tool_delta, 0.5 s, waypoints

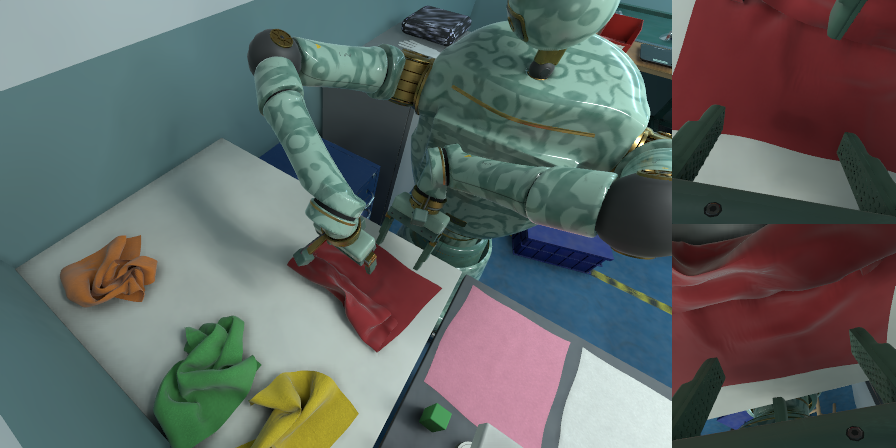R 51 552 344, 18 96 21, -75 0 66, 99. L 163 568 362, -26 91 -32, -76 1 65, 89. Base. Camera 1405, 3 79 61, 100 -4 0

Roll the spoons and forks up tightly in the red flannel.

R510474543500500500500 L492543538499503500500 B500500500
